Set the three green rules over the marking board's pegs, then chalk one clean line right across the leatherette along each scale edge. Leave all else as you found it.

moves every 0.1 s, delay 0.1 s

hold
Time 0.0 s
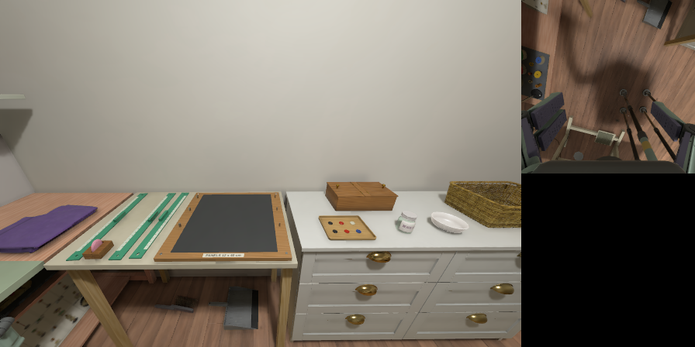C524 R393589274500600500594500534120e427555195 E482524

Re497505501
Re493512502
hold
hold
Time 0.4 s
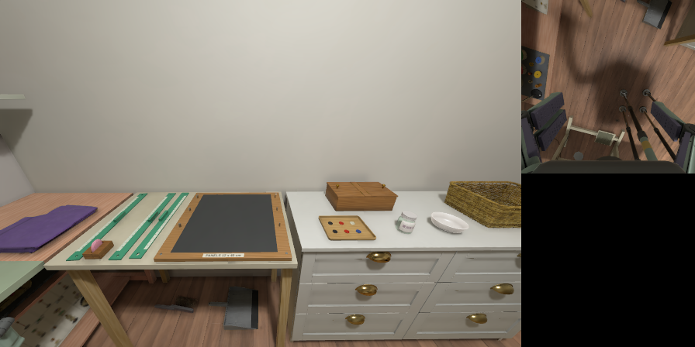C524 R393589274500600500594500534120e426558195 E482524

hold
B501501499
B506504497
B514508493
B524514488
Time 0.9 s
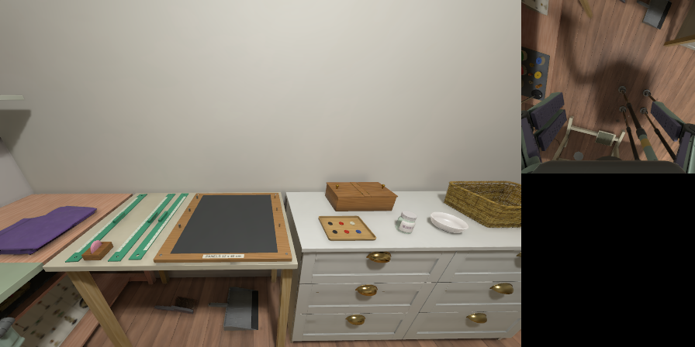C524 R393589274500600500594500534120e426559195 E482524

B533519483
B540523479
B547527476
B552530473
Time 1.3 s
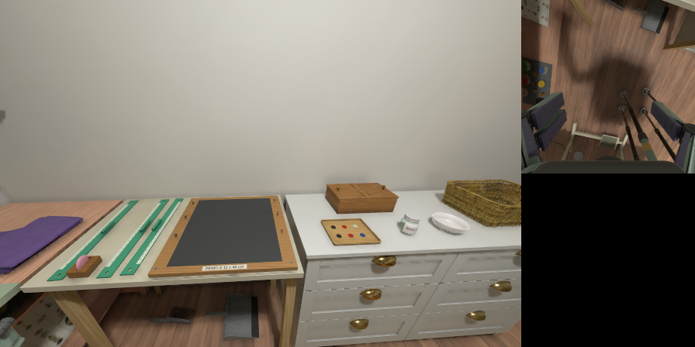C524 R393589274500600500594500534120e427558193 E482524

B556532471
B560534469
B561534468
B561534468
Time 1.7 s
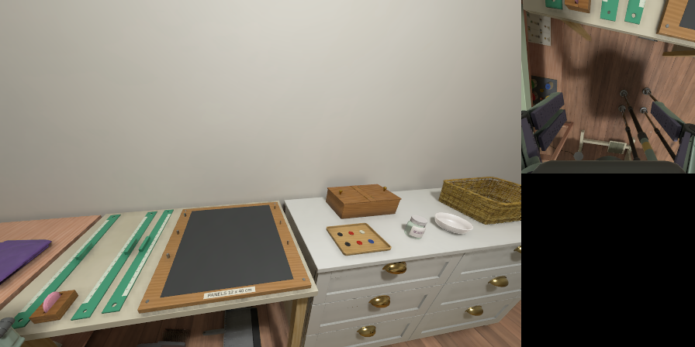C525 R394589274500600500594500534120e428558192 E482524

B560534469
B559534469
B555532471
B551529473
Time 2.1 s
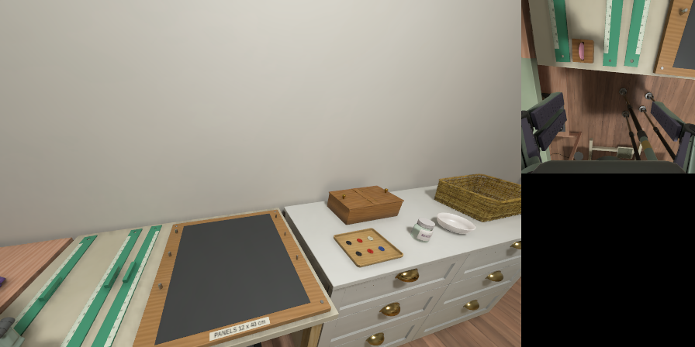C525 R394589274500600500594500534120e428558192 E482524

B544525477
B537521481
B530517485
B522513489
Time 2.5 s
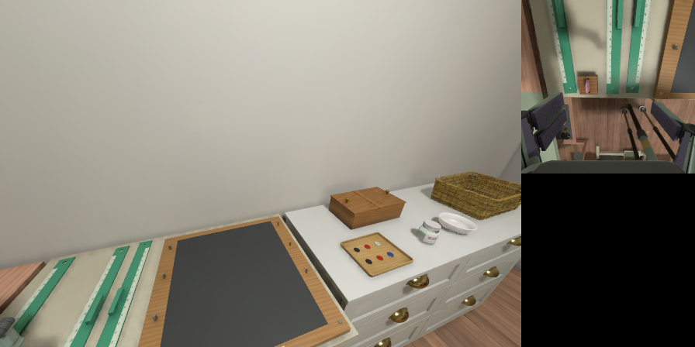C525 R394589274500600500594500534120e427558194 E482524

B512508493
hold
hold
hold
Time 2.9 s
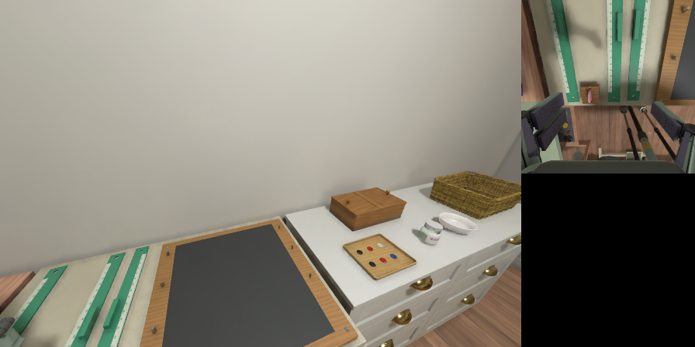C525 R394589274500600500594500534120e425558196 E482524

hold
hold
hold
E504504
E523524
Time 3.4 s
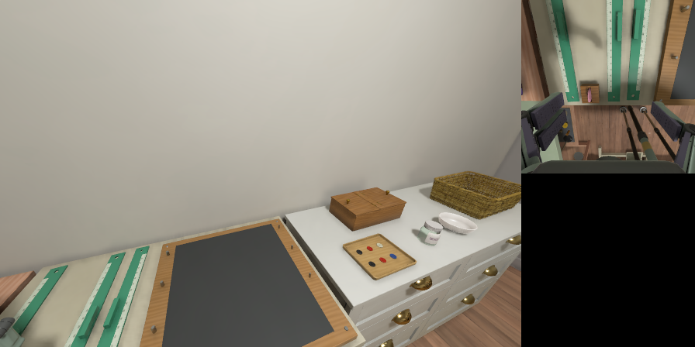C525 R393589274500600500594500534120e425558196 E482524

E552553
E577580
E585588
E570573
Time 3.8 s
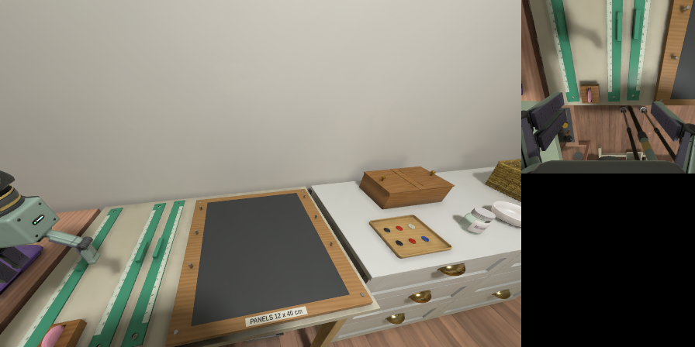C537 R406584297500600500599500514120e421553213 E494536

hold
hold
hold
hold
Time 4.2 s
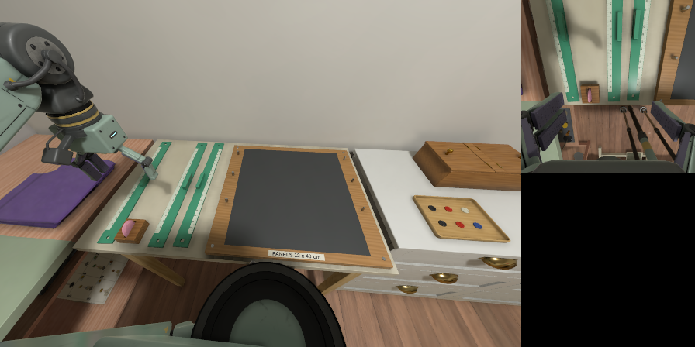C548 R421579316500600500600500494120e420549231 E505548

hold
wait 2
R505505507500500500460
R510510516500500500460
R516517526500500500460
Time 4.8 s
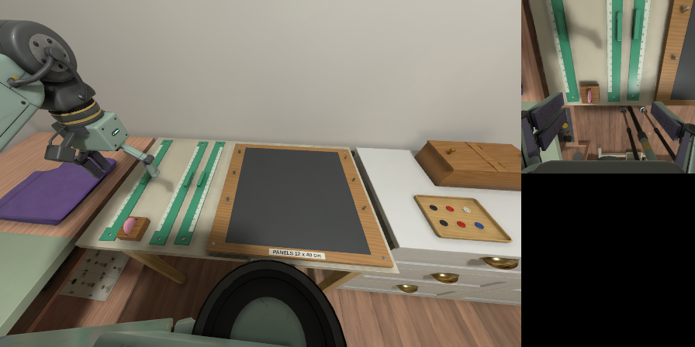C549 R422580317500600500600500494119e419549232 E505548

R520521533500500500460e497502529
R523524536500500500460e498502533
R525524538500500500460e499504536
R525525539501500500460e500506538
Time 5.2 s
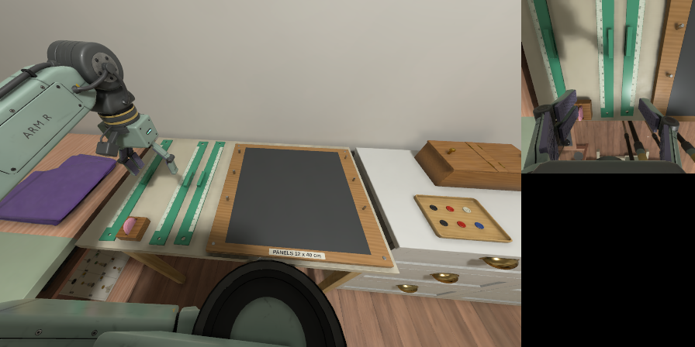C549 R429588330500600500600500494087e418550243 E505548

R524525538501500500460e501508538
R523527536501500500466e502509536
R520528532e503510533
R514526522e502510522
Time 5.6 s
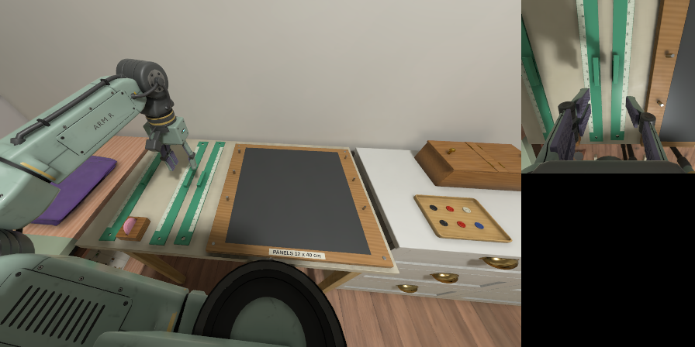C549 R439599346500600500600500494051e418553260 E505548

R507519512
R503511505
hold
hold
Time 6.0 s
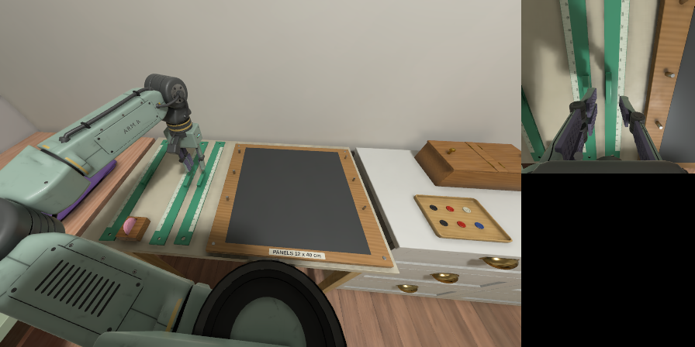C549 R443607353500600500600500494035e418556266 E505548

hold
hold
R500509500
R500519500500500500493
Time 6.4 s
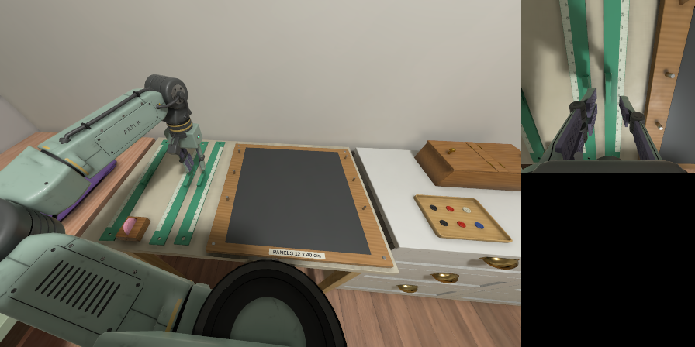C549 R443607353500600500600500494035e418556266 E505548

R500528500
R500530500e497513500
R500527500e498510500
R500520500500500500500
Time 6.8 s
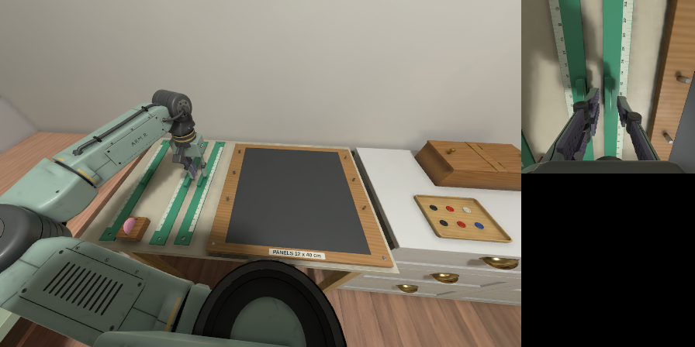C549 R443618353500600500600500494028e417562266 E505548

R500511500
hold
hold
R500500500500500500472
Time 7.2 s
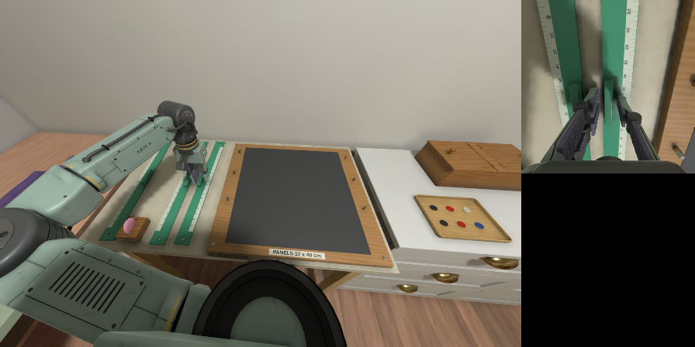C549 R443623353500600500600500494028e416564266 E505548

hold
hold
hold
hold
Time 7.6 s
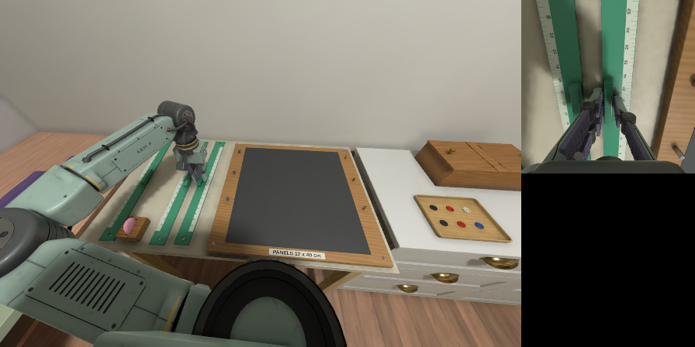C549 R443623353500600500600500494013e416564266 E505548

hold
hold
hold
hold
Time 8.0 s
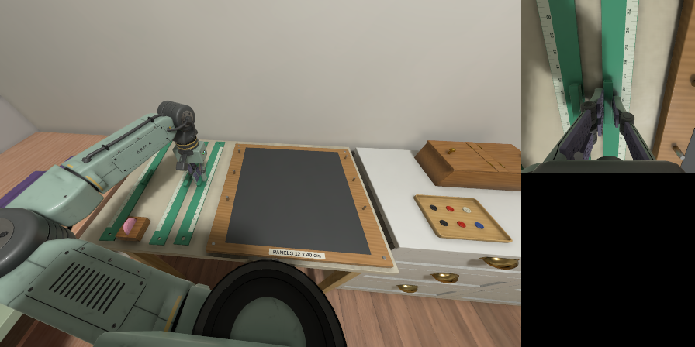C549 R443623353500600500600500494013e416564266 E505548

hold
R500489500
R500475500
R501460499500501500500e504480500
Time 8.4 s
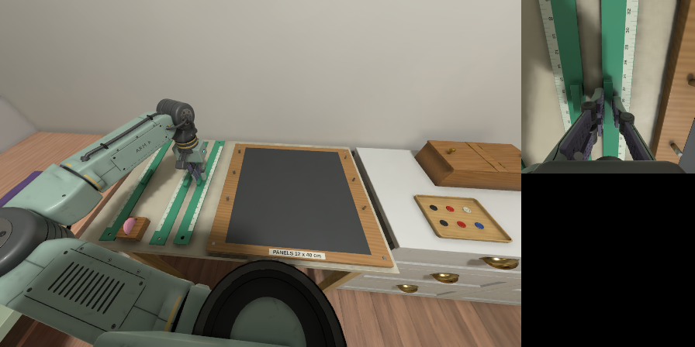C549 R443620353500600500600500494012e417564266 E505548

R505452498500503500500e506475501
R516457495500509500500e506479502
R528470492500515500500e505487503
R535485490500519500500e503495505
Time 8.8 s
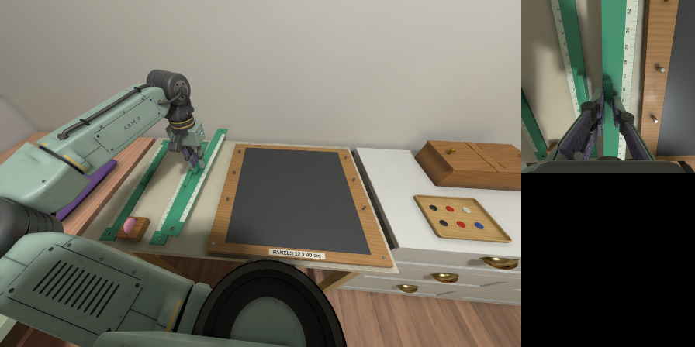C549 R448603351500600500599500485012e419555266 E505548

R536495489499519500500e502499506
R537500489499520500500e502500508
R537501489500520499500e502501508
R537501489500519499500e503502511
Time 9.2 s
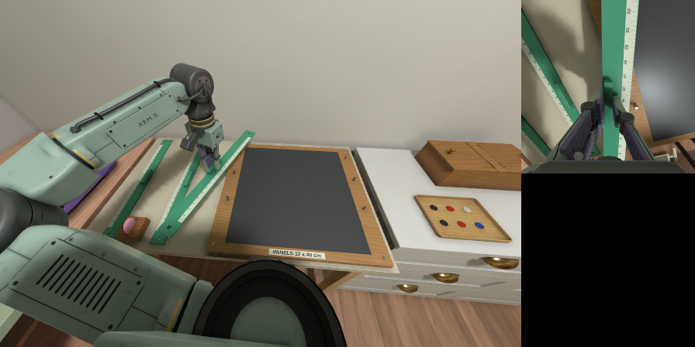C549 R463601347499600500591501458012e420553269 E505548

R538500489500520499500e504502513
R537500489500520500500e505501515
R537500489500520500500e505502516
R538500489499520500500e506501518
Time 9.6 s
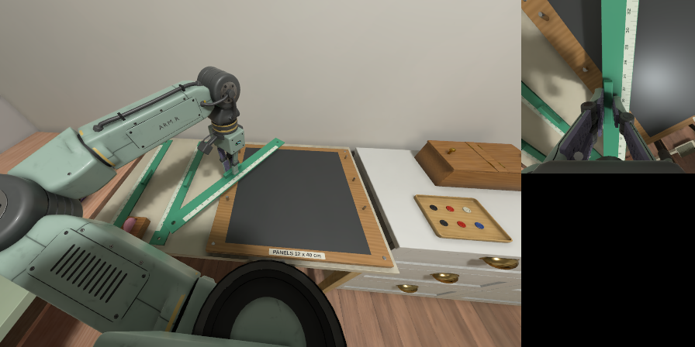C549 R479601343499600500575501434012e421554274 E505548

R537501489499520499500e508500519
R537501489500519499500
R537500489500519499500
R537500489500520500500
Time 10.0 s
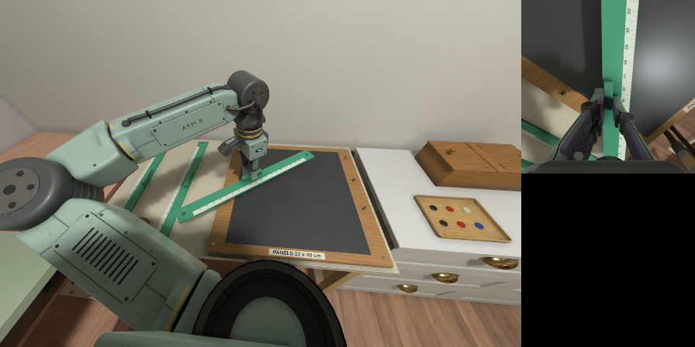C549 R495602339500600500553500415012e424554282 E505548

R537500489500520500500e514499524
R536500489500520500500e516497524
R536500489499519499500e518498525
R537501489499519499500e519500526
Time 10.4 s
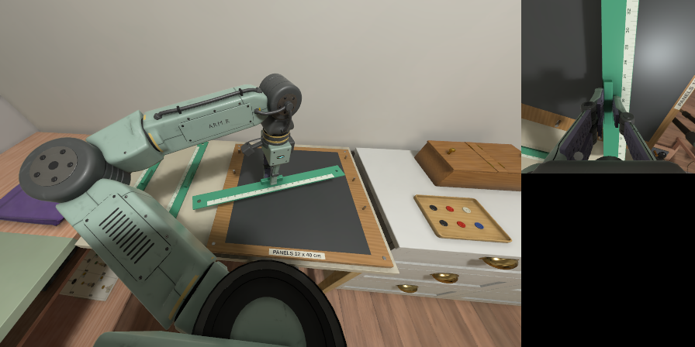C549 R510602334499600500526500403012e430554293 E505548

R537503489500519500500e521501527
R533510490500518500500e520504525
R527517492500515500500e515507520
R516522495500509499500e508510512
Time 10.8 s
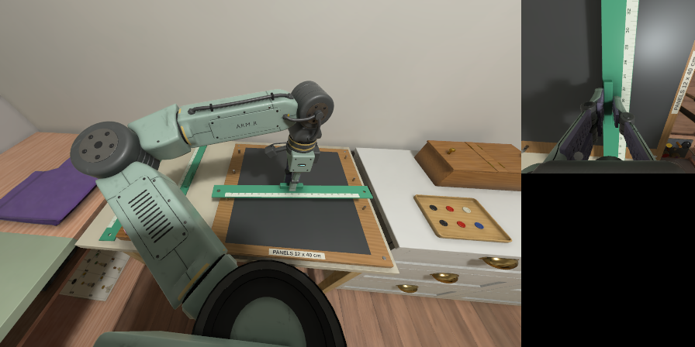C549 R525605330499600500500500400012e438554304 E505548

R506522498e502510505
R500515500
R499507500
hold
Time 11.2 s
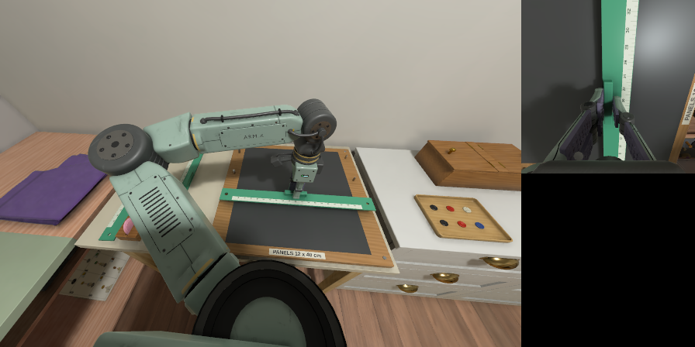C549 R528612330500600500494500400012e440557307 E505548

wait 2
R500501500
R501503499
R501506499
R500507500
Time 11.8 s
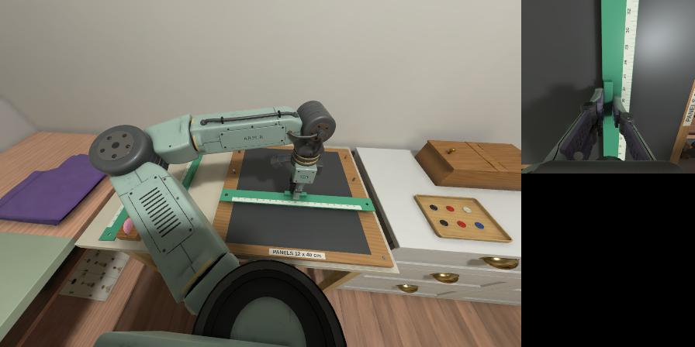C549 R528613329500600500495500400012e440558307 E505548

R500508500
R500509500
R500508500
R500506500
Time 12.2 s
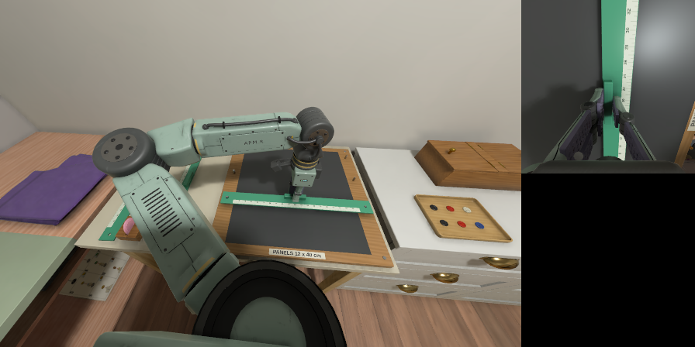C549 R528617329500600500495500400012e440560308 E505548

R500503500
hold
hold
R500500500500500500515
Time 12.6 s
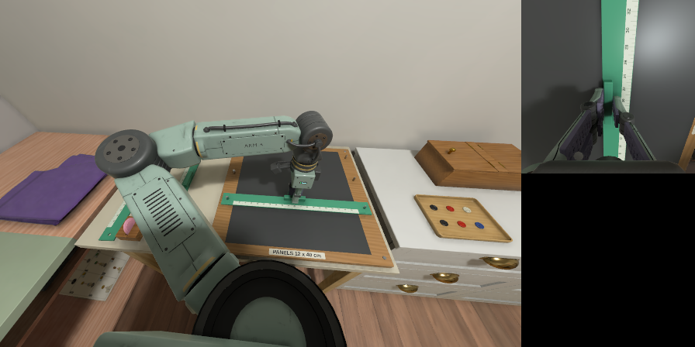C549 R528618330500600500495500400012e440561308 E505548

hold
hold
hold
hold
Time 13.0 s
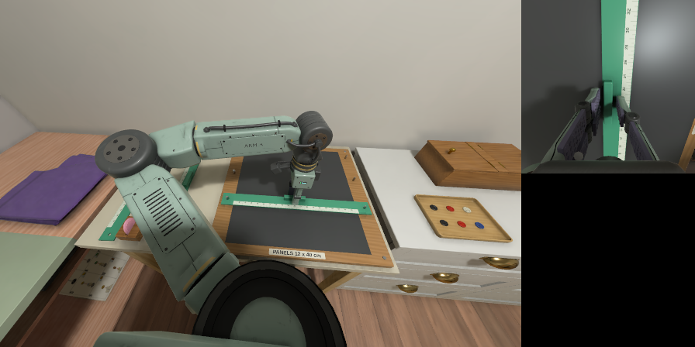C549 R528618330500600500495500400028e440561308 E505548

hold
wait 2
R500489499500500500511
R498477500500499500500
R489466503500495500500e493483488
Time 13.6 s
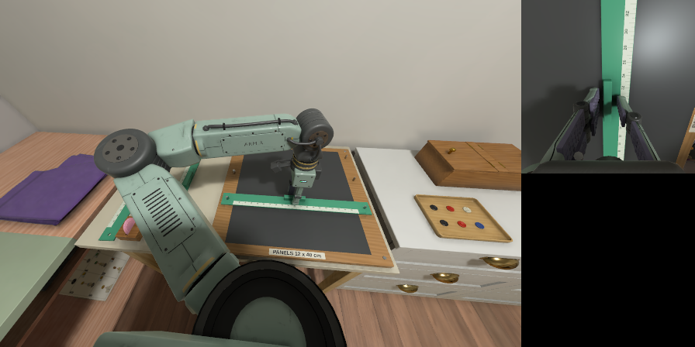C549 R528615329500600500495500400029e440560308 E505548

R479464506500490500500e488482481
R469472508500485500500e481487474
R462486509500482500500e478496471
R458495511500481500500e477501469
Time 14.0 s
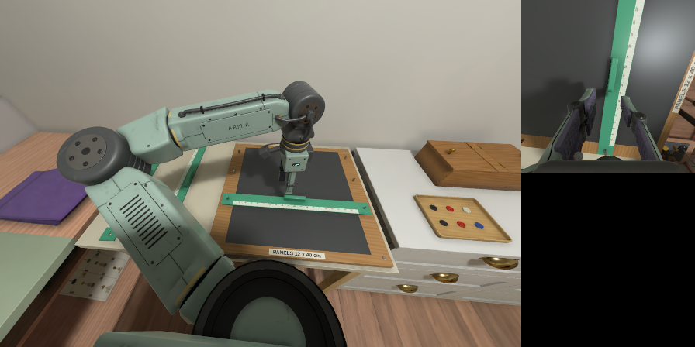C549 R518603332500600501511500401039e435554301 E505548

R457499512500480500500e478502469
R459500511500480500500e482502472
R458500511499480501500e484502473
R458501510499480501500e486502474
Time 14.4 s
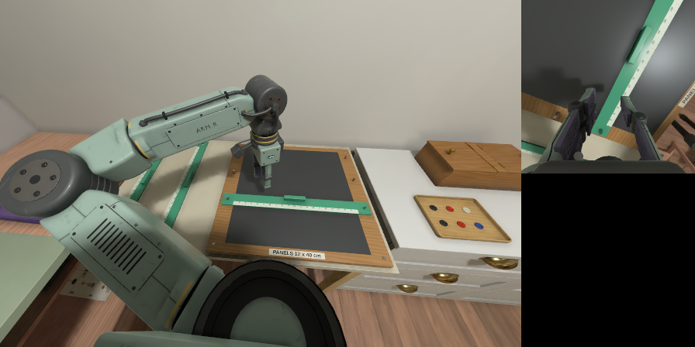C549 R500602336501600500539500408039e426556287 E505548

R458501511500480501500e488501475
R458500511501480500500e489501475
R458500511500480500500e491500477
R459500511500480500500e493499480
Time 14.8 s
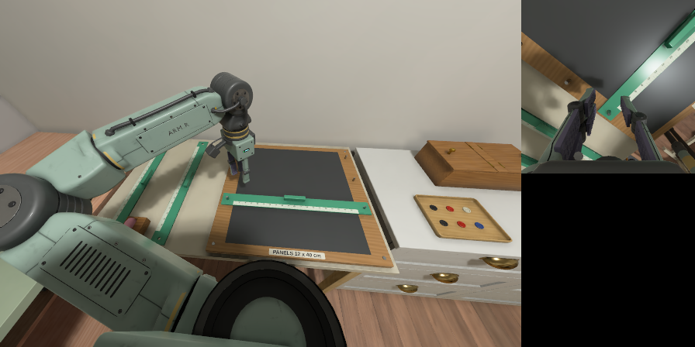C549 R482602340501600500564500423039e421556276 E505548

R458500511500480501500e494499482
R459500511500481501500e495499484
R458500511500481501500e496500486
R458500511500480501500e497499488
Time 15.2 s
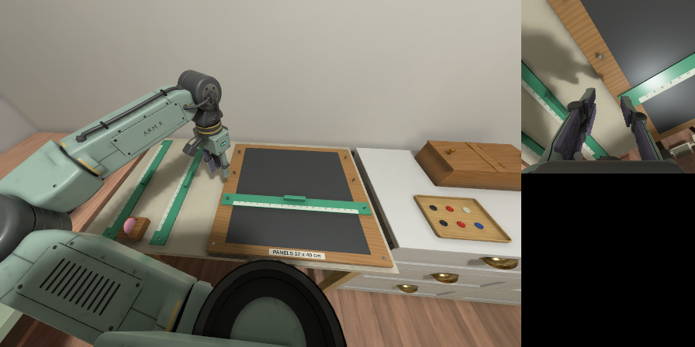C549 R465603344500600500583499444039e419556269 E505548

R459500510500480501500e498498490
R459500510500480501500e498499492
R457500511501480500500e499499494
R459503511501481500500
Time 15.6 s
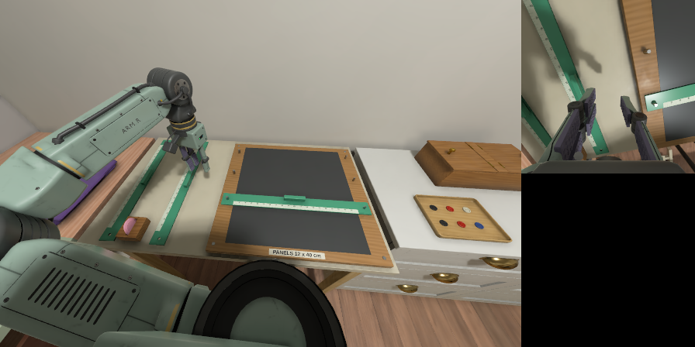C549 R447603348500600499596500471039e418556264 E505548

R461506510500482501500
R471511508500486501500
R482513505500491501500
R492510502
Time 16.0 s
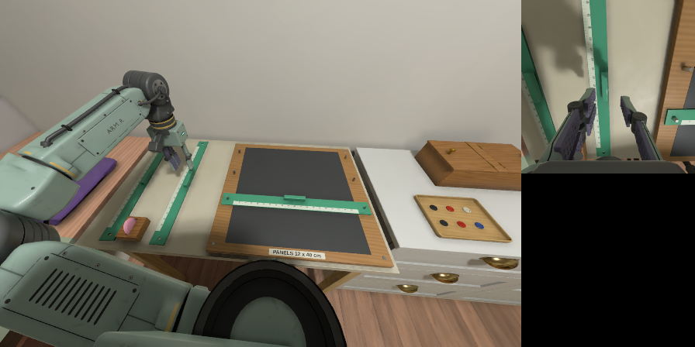C549 R432606351500600499600500494039e417558264 E505548

R498504501501499500500
hold
R501499500500500500500
R501501500
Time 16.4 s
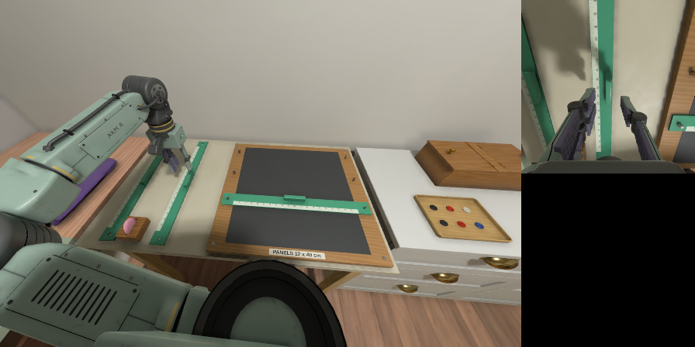C549 R431607352500600500600500496039e417559263 E505548

R500509500e500500500
R500519500500500500489
R500526499
R500530500
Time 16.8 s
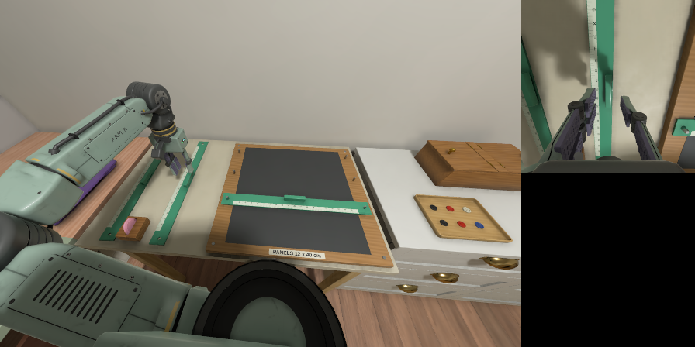C549 R431613352500600500600500496036e417560263 E505548

R500527500
R500521500
R500512500
R500504500
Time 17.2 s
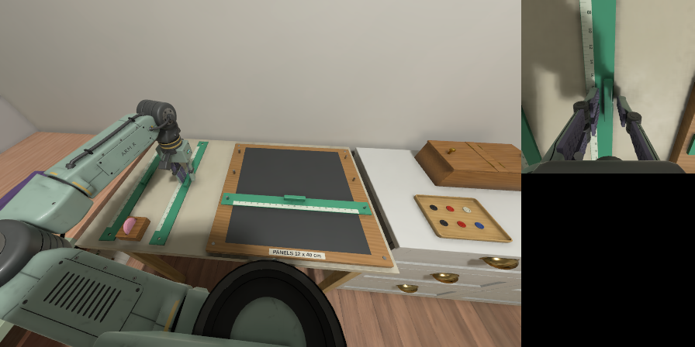C549 R431623352500600500600500496028e415566263 E505548

hold
R500500500500500500472
R500500500e500497498
Re500497499
hold
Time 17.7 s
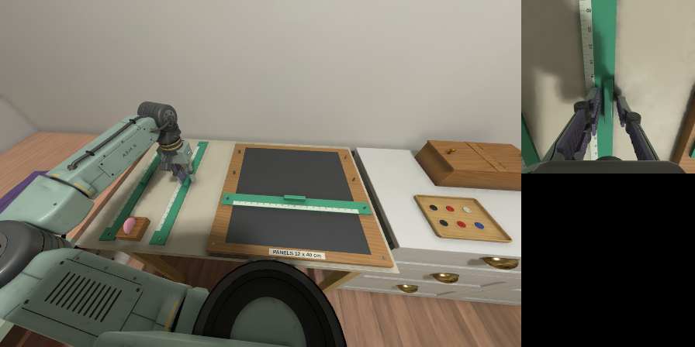C549 R431623352500600500600500496024e415566263 E505548

hold
hold
hold
hold
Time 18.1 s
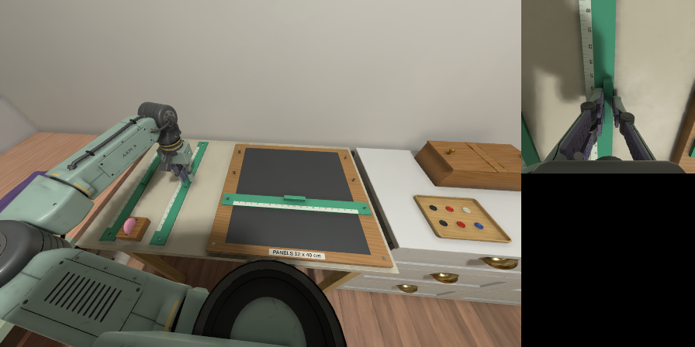C549 R431624352500600500600500496013e415566263 E505548

hold
hold
R500489500
R500476500
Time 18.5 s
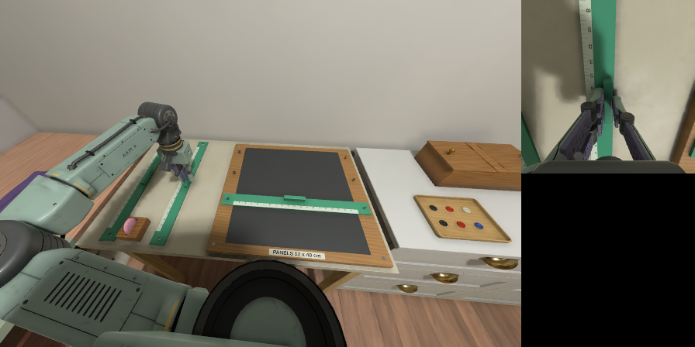C549 R431624352500600500600500496012e415566263 E505548

R501460500500499500500e504480501
R506452501500498500500e506475502
R519457503500492500500e508474507
R533469504500485500500e509477511
